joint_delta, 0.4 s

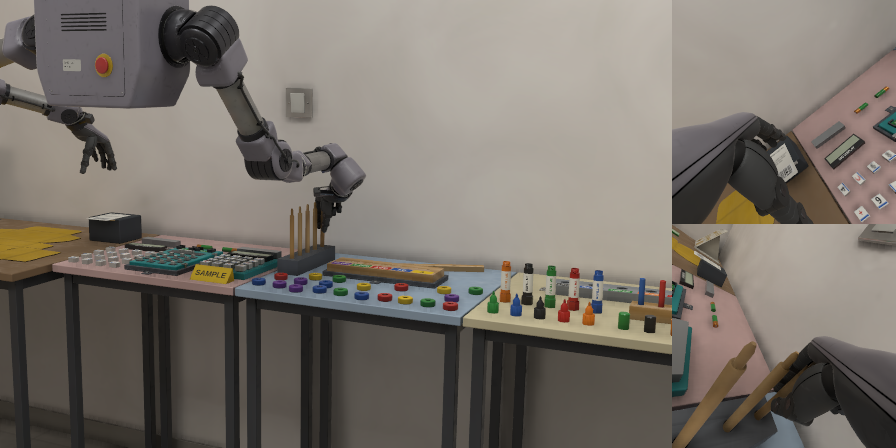R joints 33 2 59 47 -60 -62, 655 -158 100, 19 21 -96, 63 72 29, 6, tips 15 33 125, 21 55 126, 5 54 126, -11 40 66, -27 38 60. L joints -26 77 120 40 -44 45, 439 462 244, 0 0 -100, -100 0 0, 96, tips 15 12 123, 26 -105 124, 5 -106 125, -16 -106 122, -40 -102 103. Torso joints 531. Base. Camera -1507 -1339 526, 87 46 -17, 47 -88 1

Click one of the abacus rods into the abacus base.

R490499570476459549494t501510497i500495498m500498498r500500496l500500497 L501499500500499499500 B500500500
